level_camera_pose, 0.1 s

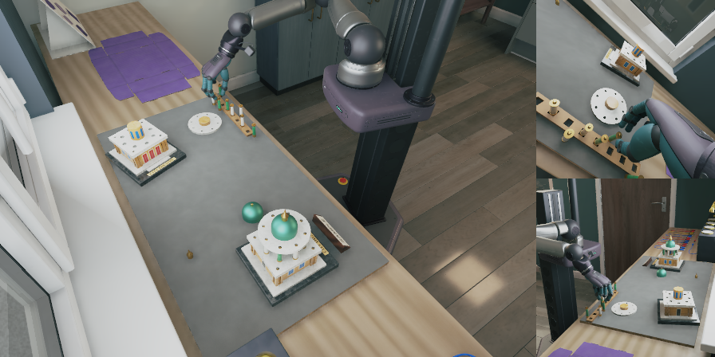R -179 717 1088, 0 100 -1, -82 0 -58, 19, tips 15 30 124, 23 64 125, 6 64 125, -10 40 66, -21 39 59. Base. Camera 798, 0 73 69, 100 1 0
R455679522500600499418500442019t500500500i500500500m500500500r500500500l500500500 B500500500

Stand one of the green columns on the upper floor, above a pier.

R455685522500600499418500442012t500504500i500496500m500496500
